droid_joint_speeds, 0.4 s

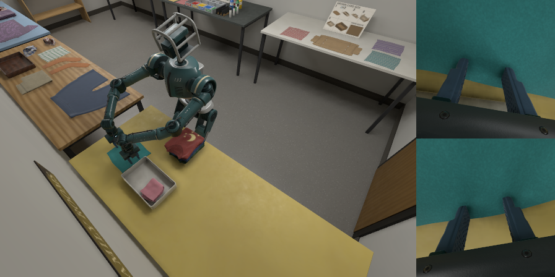R joints 81 20 -96 63 87 -78 -42, 571 -132 19, 0 1 -100, 100 -10 0, 45. L joints 74 5 -81 48 73 -85 -53, 585 53 19, 0 0 -100, -100 8 0, 45. Torso joints 367. Base. Camera 790 895 1125, -46 -41 -78, -65 76 -2

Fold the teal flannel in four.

[0.03, 0.00, -0.07, 0.03, 0.05, 0.04, 0.02, 0.60, -0.01, 0.01, 0.00, 0.01, 0.00, 0.01, 0.00, 0.59, -0.001, 0.000, 0.000, 0.000]
